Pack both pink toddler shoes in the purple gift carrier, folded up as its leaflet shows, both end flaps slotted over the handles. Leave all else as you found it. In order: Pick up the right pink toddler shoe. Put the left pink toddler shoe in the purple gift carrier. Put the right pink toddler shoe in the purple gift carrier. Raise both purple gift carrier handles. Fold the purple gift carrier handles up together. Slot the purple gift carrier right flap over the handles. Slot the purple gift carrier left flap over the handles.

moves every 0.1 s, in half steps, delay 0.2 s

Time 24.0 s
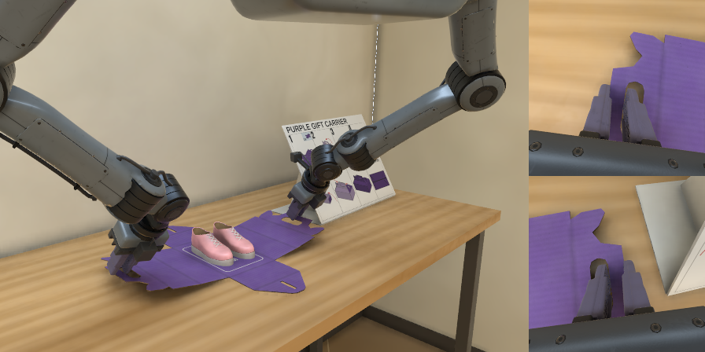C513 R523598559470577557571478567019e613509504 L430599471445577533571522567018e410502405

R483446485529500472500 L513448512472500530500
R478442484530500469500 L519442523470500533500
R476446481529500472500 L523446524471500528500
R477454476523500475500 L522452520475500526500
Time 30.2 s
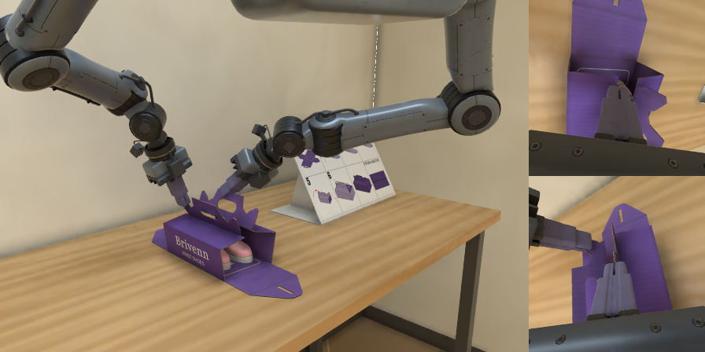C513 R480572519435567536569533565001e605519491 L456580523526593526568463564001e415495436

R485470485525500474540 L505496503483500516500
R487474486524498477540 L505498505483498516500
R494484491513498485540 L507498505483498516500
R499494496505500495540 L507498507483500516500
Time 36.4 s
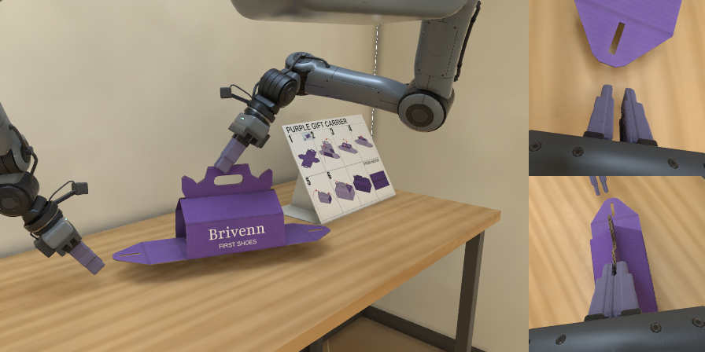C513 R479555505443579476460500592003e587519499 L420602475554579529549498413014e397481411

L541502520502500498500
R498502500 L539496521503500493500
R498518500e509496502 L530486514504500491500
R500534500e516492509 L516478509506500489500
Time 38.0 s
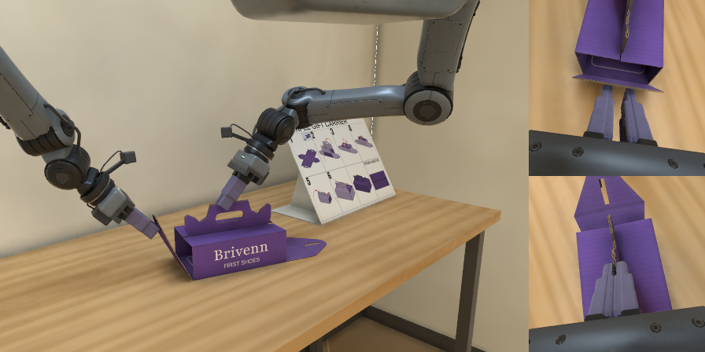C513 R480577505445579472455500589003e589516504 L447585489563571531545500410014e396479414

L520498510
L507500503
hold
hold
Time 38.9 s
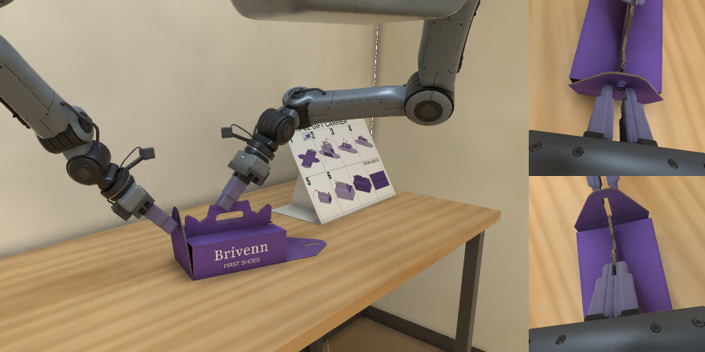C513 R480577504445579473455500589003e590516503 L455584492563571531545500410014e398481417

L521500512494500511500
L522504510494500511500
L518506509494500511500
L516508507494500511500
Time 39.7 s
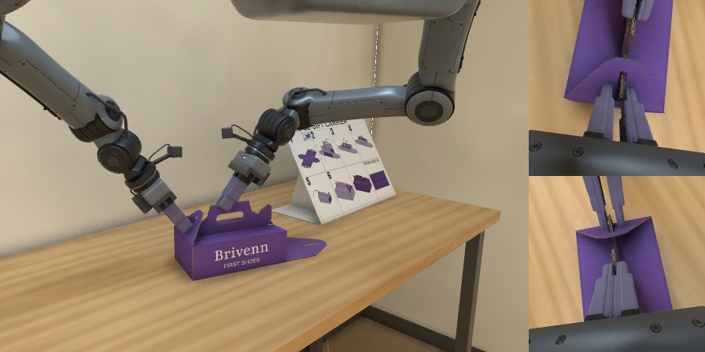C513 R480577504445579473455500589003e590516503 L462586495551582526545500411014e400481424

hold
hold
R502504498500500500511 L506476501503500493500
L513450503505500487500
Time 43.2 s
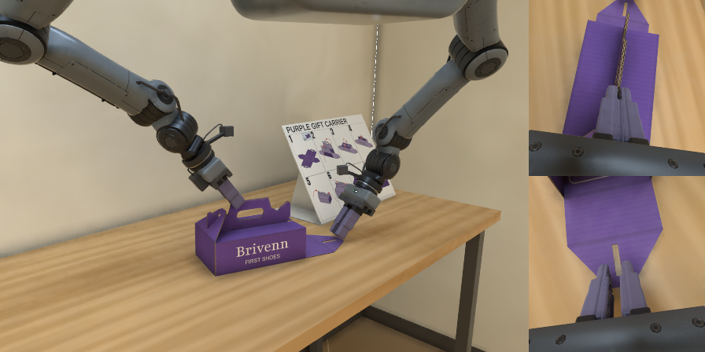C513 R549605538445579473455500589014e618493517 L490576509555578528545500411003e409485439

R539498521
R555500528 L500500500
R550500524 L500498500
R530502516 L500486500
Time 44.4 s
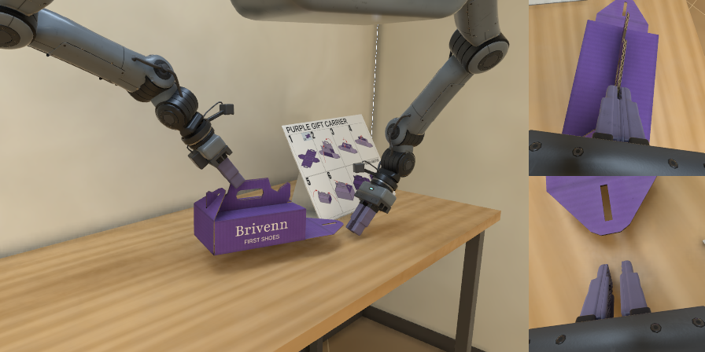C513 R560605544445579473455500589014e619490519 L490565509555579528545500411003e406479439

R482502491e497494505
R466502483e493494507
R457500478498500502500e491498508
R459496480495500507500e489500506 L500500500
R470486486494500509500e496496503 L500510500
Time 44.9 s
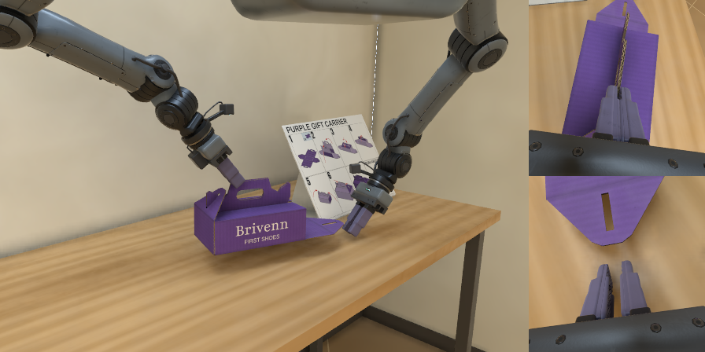C513 R557606542445579473455500589014e618489520 L490565509555579528545500411003e406479438

R484478493494500511500e505490503 L500522502
R491474496496500511500e509486504 L502534502
R488468492496500509500e513484503 L504540499
R482462491 L502536500
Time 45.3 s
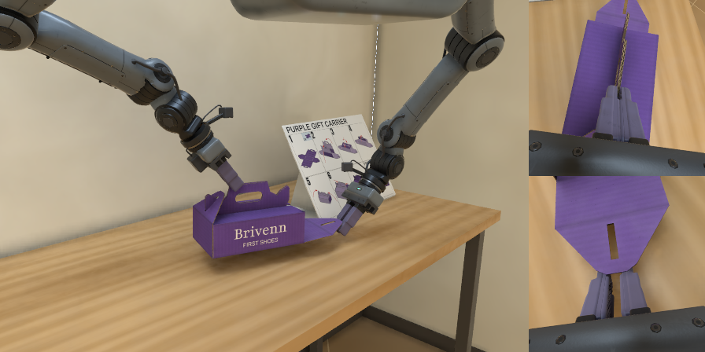C513 R550603539440574470455500589014e617488521 L489567509555579528545500411003e406480439

R477460488 L500528500
R471456488 L498520500
R466456485 L498512500
R459462480
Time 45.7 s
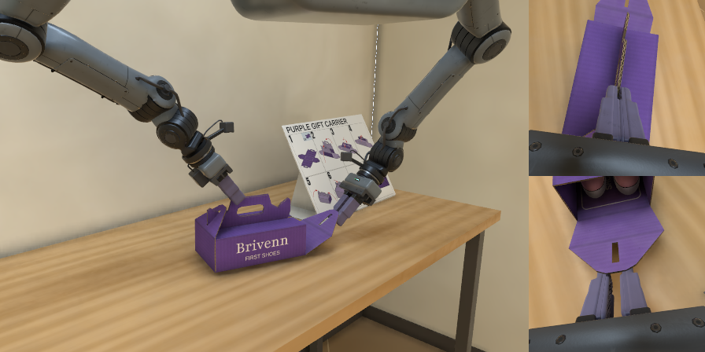C513 R547595537437571469455500589014e621484522 L490575509555578528545500411003e409484439

R452468475 L500502498
R447476472 L500502498
R448486474
R454494477
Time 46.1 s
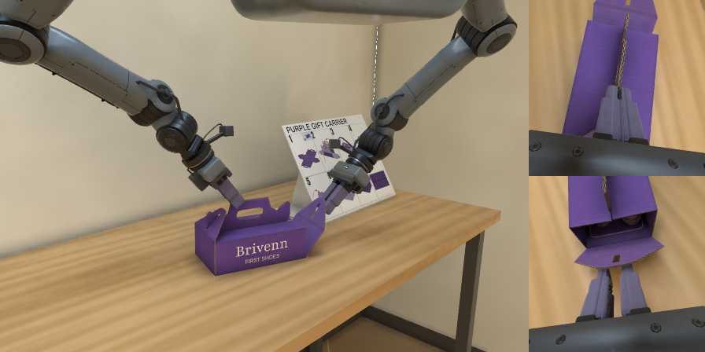C513 R538587533437571469455500589014e623481522 L490576509555578528545500411003e409485439

R459496480
R468496482
R470498484502500498500
R474500485505500493500
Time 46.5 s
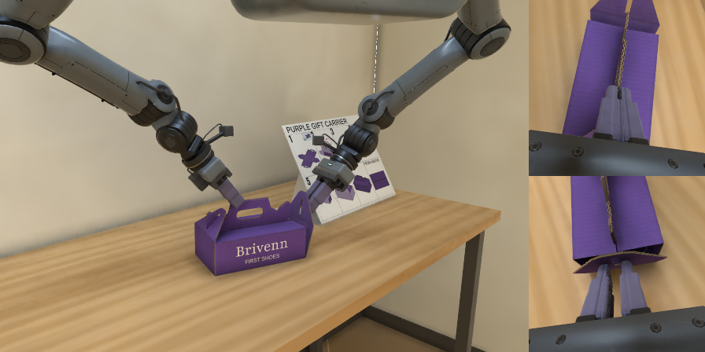C513 R527585528437571469455500589014e620482523 L490576509555578528545500411003e409485439

R477500488506500489500
R480504490505500487500
R481508490506500489500
R485508489506500489500
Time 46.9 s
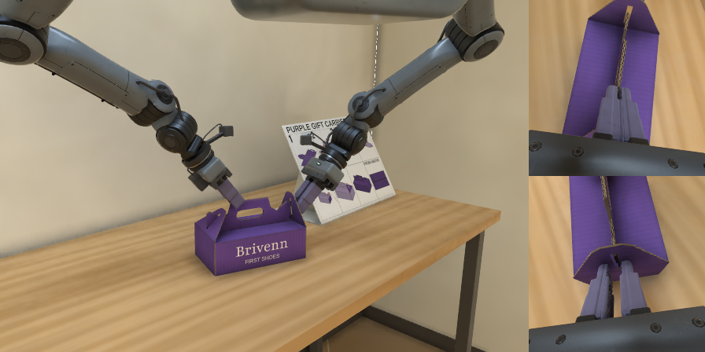C513 R522584525441575471455500589014e617483524 L490576509555578528545500411003e409485439

R490508492505500487500
R493506495506500489500
R495506497505500493500
R498504498503500495500
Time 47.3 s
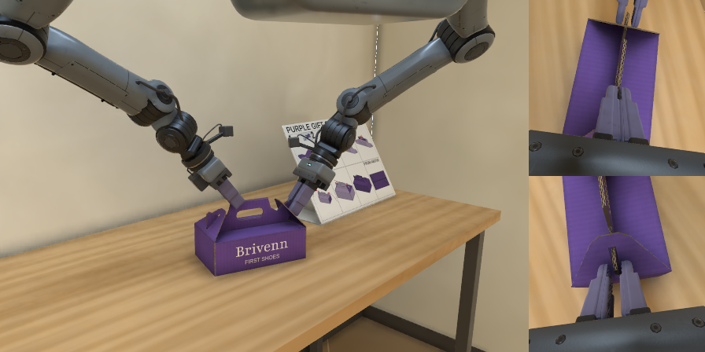C513 R519586523448581474455500589014e613484526 L490576509555578528545500411003e409485439

hold
hold
L500502500500500502517
hold
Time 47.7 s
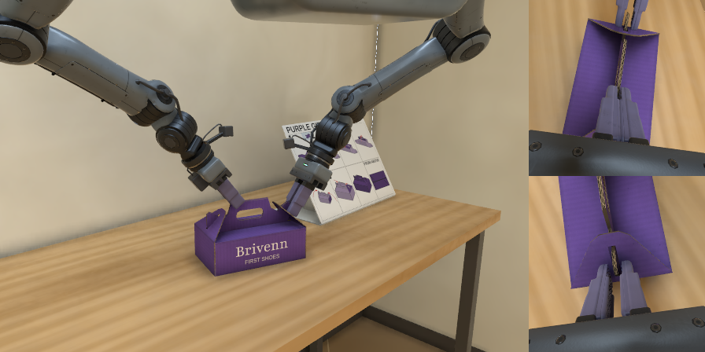C513 R518586523451584476455500589014e612484526 L490576509555578528545500411003e409485439

hold
hold
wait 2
R502500500 L498496500500500500507
R513484505 L491476496
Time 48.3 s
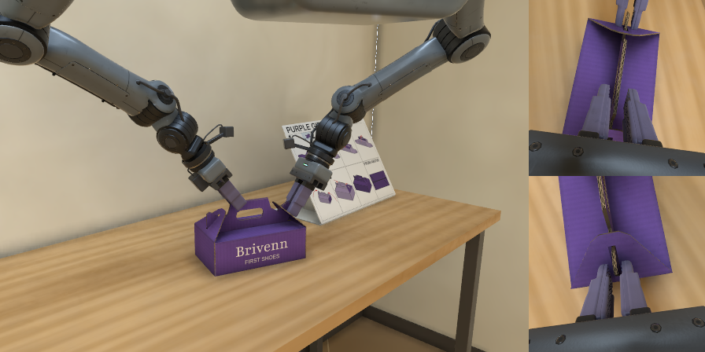C513 R518586523451584476455500589014e612484526 L490577509555579528545500411020e409485439

R525466513498500500508 L482458491500500500508
R535452521 L470448486
R541444522500500500522 L459448478500502500507
R545438521 L447452472
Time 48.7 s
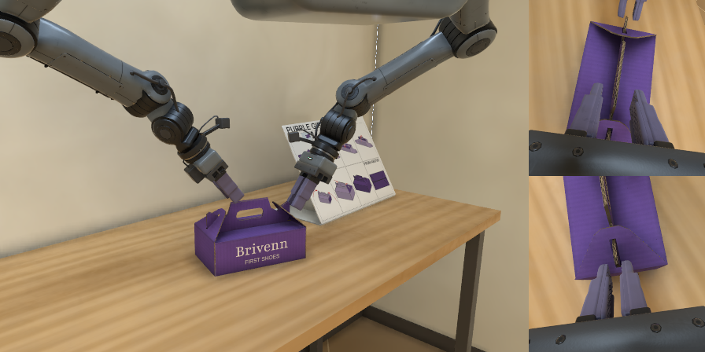C513 R522581525451584476455500589014e615482526 L487570508555579528545500411035e407482437

R548434523500500500519 L439456470500500500508
R548432525 L437456470
R546436523 L443460469
R528462515 L466474483
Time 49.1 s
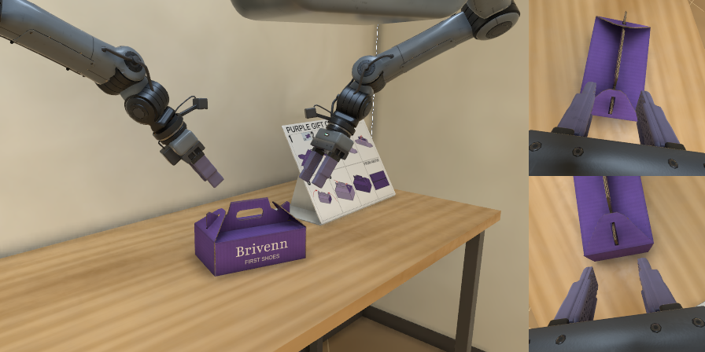C513 R532567530451584476456499590050e625472525 L475560502555579528545501411050e398474428

R509488504 L489492494
hold
hold
hold
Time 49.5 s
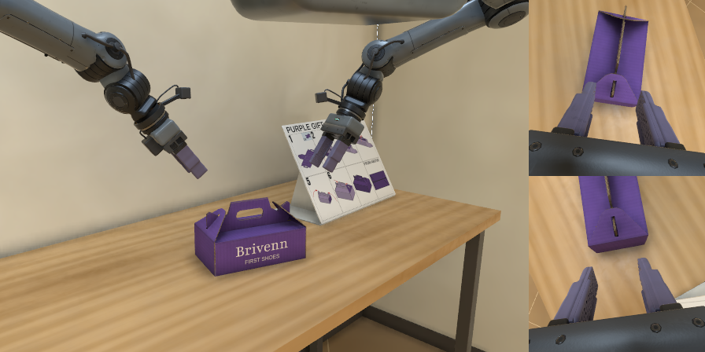C513 R537560532451584476456500590050e631466523 L468555498555579528545501411050e394469421

hold
R500500500
hold
hold
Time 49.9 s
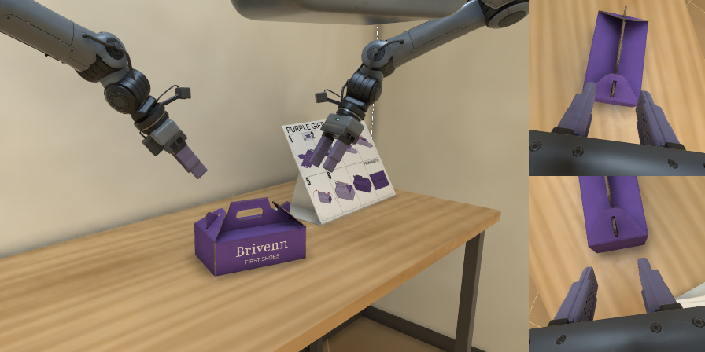C513 R537560532451584476456500590050e631466523 L468555498555579528545500411050e394469421

hold
hold
hold
hold
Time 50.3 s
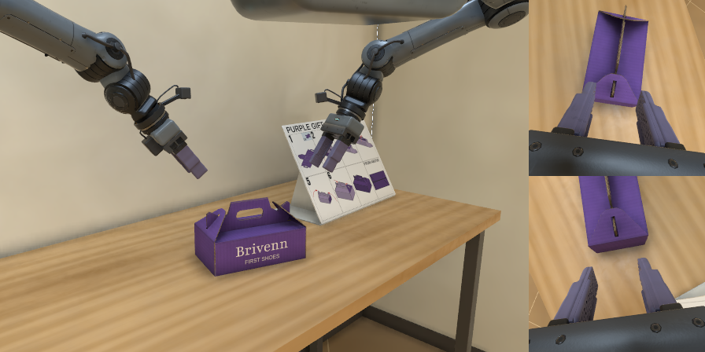C513 R537560532451584476456500590050e631466523 L468555498555579528545500411050e394469421

done
